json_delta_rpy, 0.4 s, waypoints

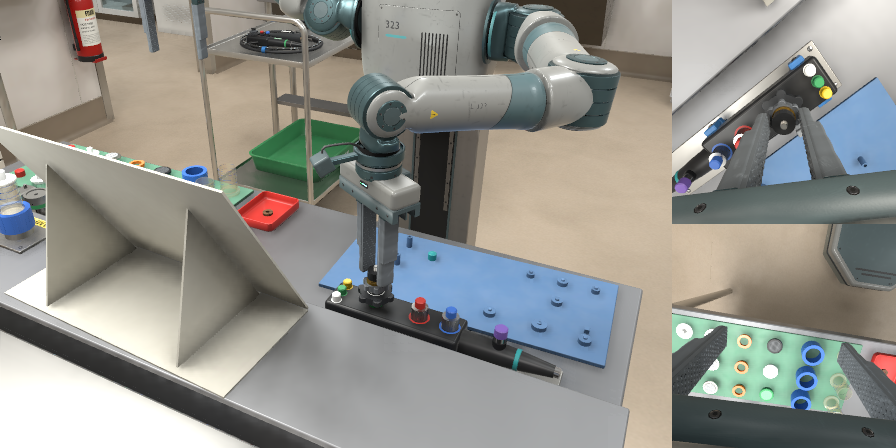R 344 -496 1131, 0 0 -100, 0 100 0, 128. L 739 169 976, 0 0 -100, -51 -86 0, 35. Base. Camera 1447 462 1520, -76 -39 -52, -45 89 -1

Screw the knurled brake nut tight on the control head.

{"right": {"position": {"x": -0.4, "y": 0.3, "z": 0.3}, "rotation": {"roll": -0.1, "pitch": -0.1, "yaw": 0.0}}, "left": {"position": {"x": 0.1, "y": 0.1, "z": 0.9}, "rotation": {"roll": 0.1, "pitch": 0.0, "yaw": 12.1}}, "base": {"forward": -0.1, "left": -0.4, "turn_left": 0.0}}
